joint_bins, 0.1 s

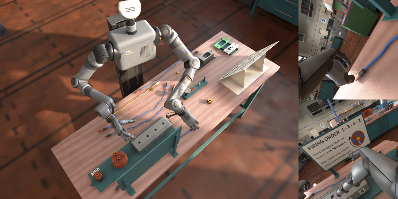R joints -16 44 0 131 46 -36 72, 535 -245 1061, 38 81 -45, 90 -43 -1, 96, tips 17 -13 122, 29 106 123, 6 107 125, -13 40 67. L joints 46 33 -67 89 4 -89 66, 633 146 929, 7 47 -88, -98 -12 -15, 32, tips 17 -22 123, 26 -71 124, 6 -71 124, -13 -40 67. Torso joints 735. Base. Camera 1117 -396 2282, -50 23 -83, 46 89 -3

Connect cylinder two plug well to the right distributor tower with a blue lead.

128 128 128 128 128 128 128 255 128 128 128 128 128 128 128 128 128 128 128 128 128 128 128 128 128 129 128 85 128 128 128 128 128 128 128 128 128 128 128 128 128 128 128 128
